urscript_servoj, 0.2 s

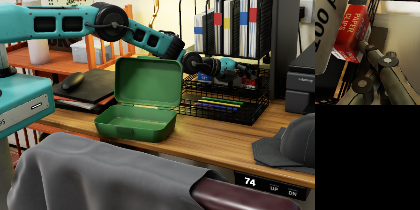R joints -62 90 39 13 -19 3, 479 719 798, 62 71 -33, 15 31 94, 0, tips 0 20 119, 19 -4 127, 0 31 133, -19 8 131. Camera 978 -633 1283, -50 78 -38, 85 52 -5
servoj([-1.0788, 1.5754, 0.6886, 0.2244, -0.3402, 0.0600])
rq_move(255)
set_thumb([0.000, 0.020, 0.119])
set_index([0.019, -0.004, 0.127])
set_middle([0.000, 0.031, 0.133])
set_ring([-0.019, 0.008, 0.131])

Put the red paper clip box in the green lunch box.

servoj([-1.0848, 1.5843, 0.6805, 0.2437, -0.3549, 0.0663])
set_thumb([0.000, 0.030, 0.112])
set_index([0.019, -0.006, 0.126])
set_middle([0.000, 0.011, 0.130])
